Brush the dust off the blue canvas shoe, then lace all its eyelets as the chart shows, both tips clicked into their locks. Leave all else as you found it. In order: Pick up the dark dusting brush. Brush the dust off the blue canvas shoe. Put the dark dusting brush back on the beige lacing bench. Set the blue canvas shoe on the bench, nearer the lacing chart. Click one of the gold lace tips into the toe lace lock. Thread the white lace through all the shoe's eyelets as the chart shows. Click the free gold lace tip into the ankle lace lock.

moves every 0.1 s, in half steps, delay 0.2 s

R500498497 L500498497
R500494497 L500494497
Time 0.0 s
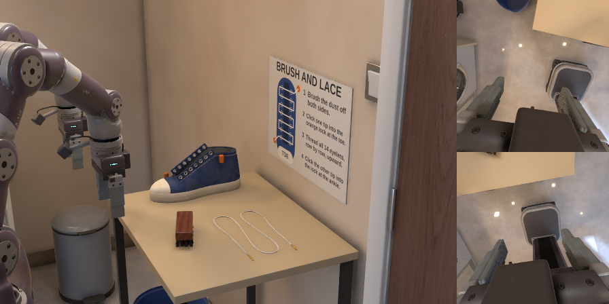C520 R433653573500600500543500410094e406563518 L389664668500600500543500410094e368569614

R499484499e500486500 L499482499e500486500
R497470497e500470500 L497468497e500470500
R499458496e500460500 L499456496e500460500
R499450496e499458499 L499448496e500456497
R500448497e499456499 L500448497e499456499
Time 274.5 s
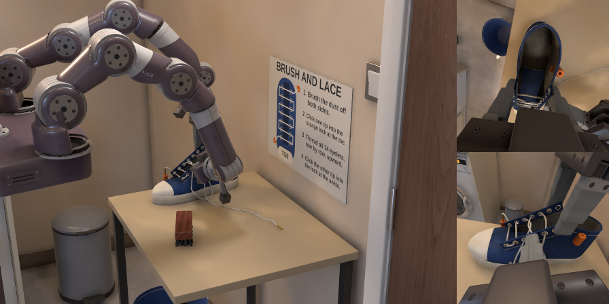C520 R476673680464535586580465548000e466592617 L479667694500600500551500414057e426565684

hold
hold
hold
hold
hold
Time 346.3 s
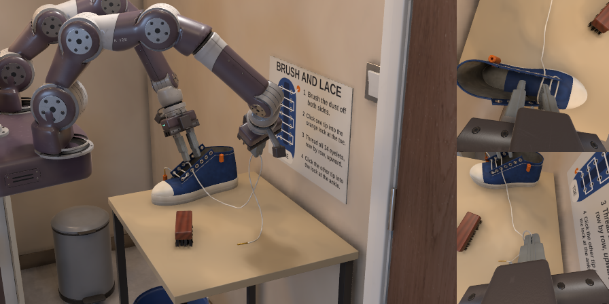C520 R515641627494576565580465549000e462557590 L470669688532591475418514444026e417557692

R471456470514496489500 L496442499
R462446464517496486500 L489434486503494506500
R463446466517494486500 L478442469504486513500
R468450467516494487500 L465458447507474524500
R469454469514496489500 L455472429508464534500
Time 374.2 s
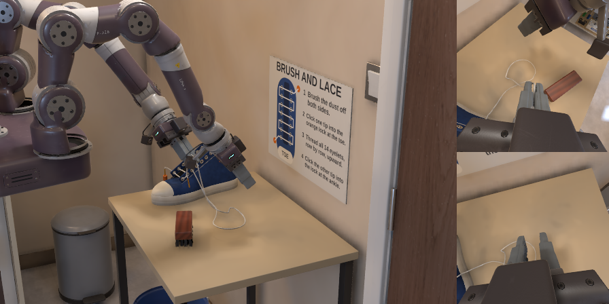C520 R511664631549585519535500406024e447556608 L474659650555571456437501422006e396567673

R483486491491498520500
R483490491493500518500
R482492496494500517500
R482492498494500517500
R482492496493500518500
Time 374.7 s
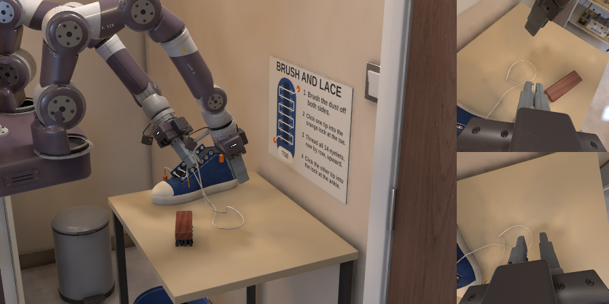C520 R506660629530595511536500407024e449550608 L474659650555571456437501422006e396567673

R482490496493498518500
R473488496494490525500
R465488498497476534500
R462496507510460530500
R466506517524444519500
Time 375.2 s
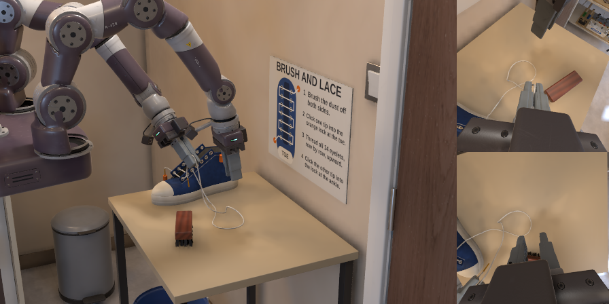C520 R501658628512599506539501408024e450549609 L474659651555571456437501422006e396567673

R470512521534438509500
R472512522540438503500
R470512521541440499500
R470512521542440495500
R472512522544442490500
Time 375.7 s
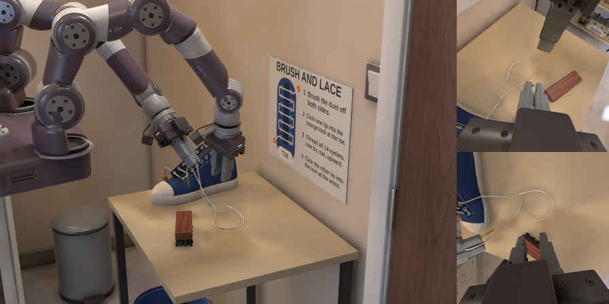C520 R493660632489596526576525440024e454553605 L474659650555571456437501422006e396567673

R472512522547444488500
R470512521548448486500
R470512521550450482500
R472514522547456479500
R472516525541464482500
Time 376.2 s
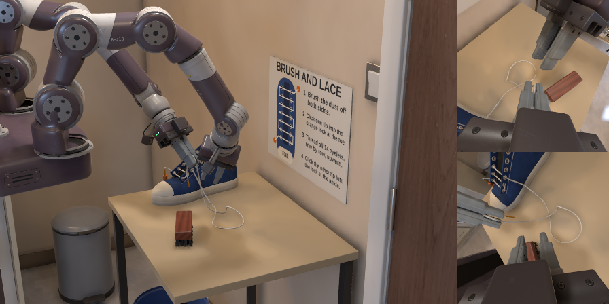C520 R485663638475581553595530499024e458562600 L475659650555571456437501422006e396567673

R471520531527478487500
R473524535
R480514525501498499500
R489504508
R494500500
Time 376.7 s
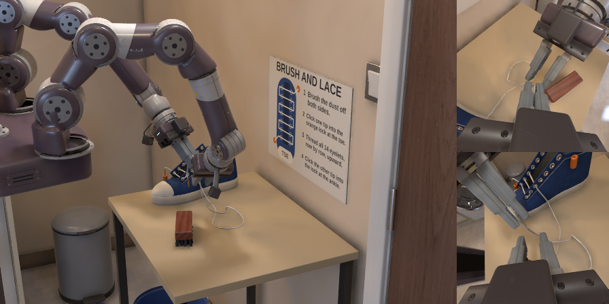C520 R479669646468567567594513533024e467568602 L475660650555571456438501422006e396567673

hold
hold
hold
hold
hold
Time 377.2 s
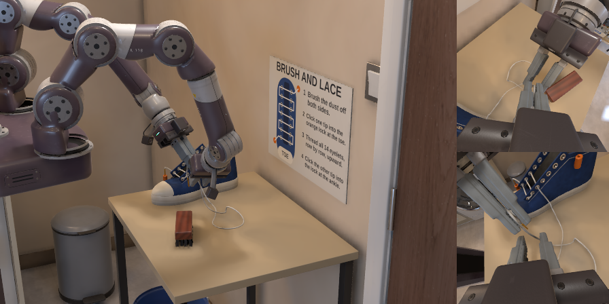C520 R477670647467567567594513533024e467568603 L475659650555571456437501422006e396567673

hold
hold
hold
hold
hold
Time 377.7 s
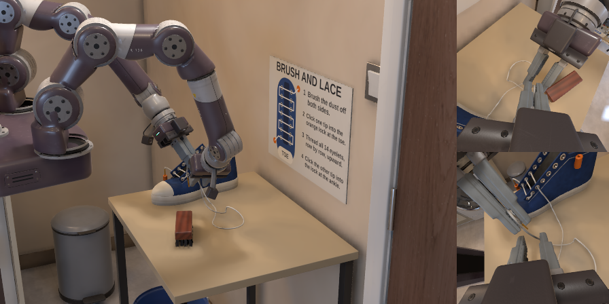C520 R477670647467567567594513533024e467568603 L475659650555571456437501422006e396567673

hold
hold
hold
hold
hold
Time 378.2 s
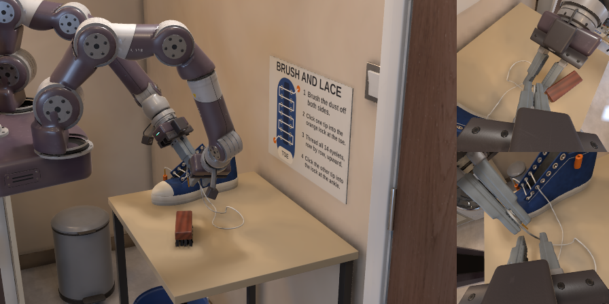C520 R477670647467567567594513533024e467568603 L475659650555571456437501422006e396567673

hold
hold
R500494497503500497500
R500490494504500493500 L499498501500498500500
R500490494506500492500 L503498506501488501500
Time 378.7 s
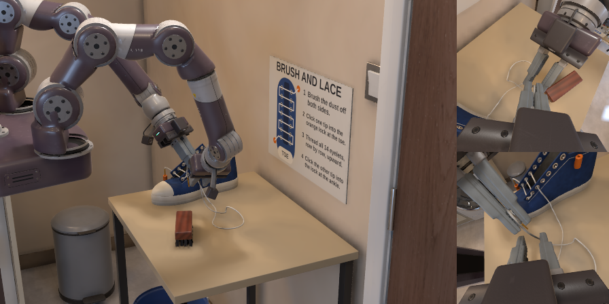C520 R477670647467567567594513533024e467568603 L475659650555571456437501422006e396567673

R500490497504500493500e497498494 L508498511501480501500e501492493
R501492501503500494500 L510498513501476501500
R504494504 L511500514501474501500
R504498510 L511498514500474500500
R506498511e500502503 L511496514500474500500e496502490
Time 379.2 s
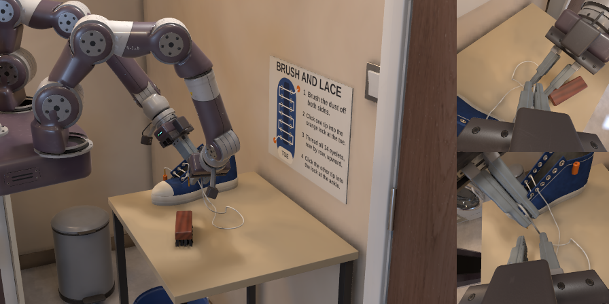C520 R478668646471566569594506533024e466567601 L477659652559572464448501415006e396566672

R507498513e501502507 L511496514500472500500e494506491
R507498513e506502509 L511500514500474497500e490512490
R506498511e508500509 L513498513499474496500e487516490
R506496511e508500506 L511496511499476496500e489516491
R504498513 L504496507500486497500e493508493
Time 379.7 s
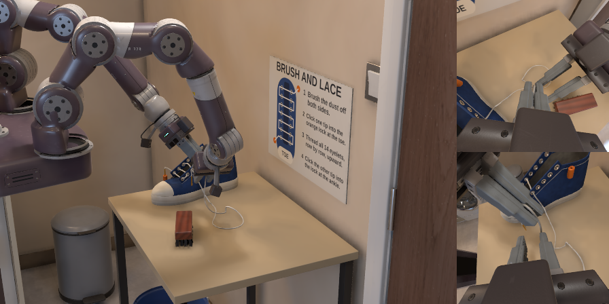C520 R480668649471566569594506533024e466567603 L480660656566572480470500405006e394568670

R504498513e503502506 L499498504500494500500e497504497
L499498501500498500500e501500499
R500498503 Le501500499
hold
hold
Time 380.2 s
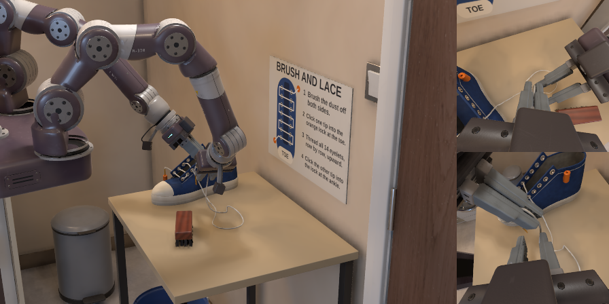C520 R482667651471566569594506533024e468567605 L482660658569571487482500402006e392570668

hold
hold
hold
hold
hold
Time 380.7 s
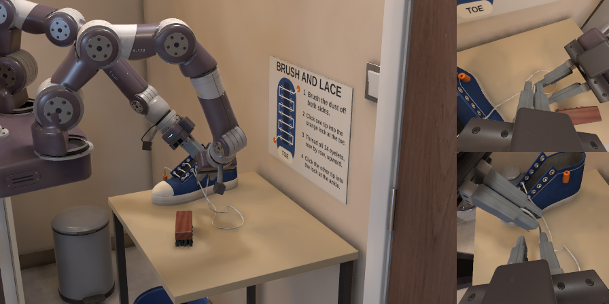C520 R482667652472566569594506533024e468568605 L482660658569571487482501402006e392570668

hold
hold
hold
hold
hold
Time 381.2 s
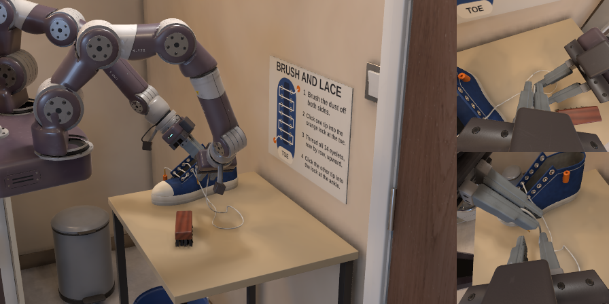C520 R482667652472566569594506533024e468568605 L482660658569571487482501402006e392570668

hold
hold
hold
L493498504483494506500
L490498507467486512500
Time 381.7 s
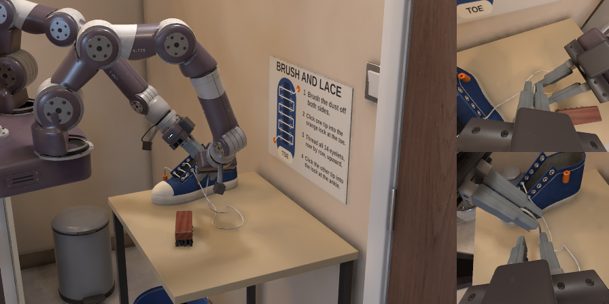C520 R482667652472566569594506533024e468568605 L482660658569571487482501402006e392570668

L489500508462484515500
L489500506462484515500
L487500504462484518500
L486500506462484518500
L487500507463484520500
